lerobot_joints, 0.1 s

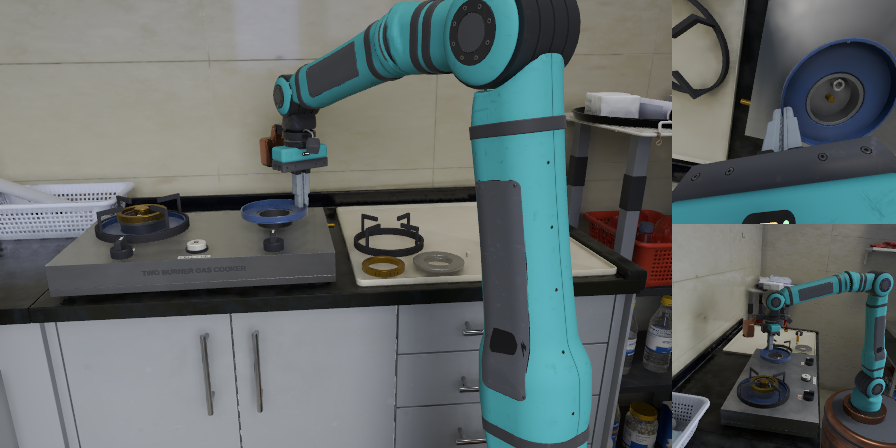R joints -25 5 100 0 75 -5, 641 270 107, 0 0 -100, -50 87 0, 2. Camera -461 302 402, 95 -9 -30, -10 -99 -2
{"j1.pos": -25.0, "j2.pos": 4.8, "j3.pos": 99.8, "j4.pos": 0.0, "j5.pos": 75.0, "j6.pos": -5.0, "grip.pos": 2}

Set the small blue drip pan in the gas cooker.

{"j1.pos": -24.9, "j2.pos": 5.0, "j3.pos": 100.3, "j4.pos": 0.2, "j5.pos": 74.4, "j6.pos": -5.1, "grip.pos": 0}
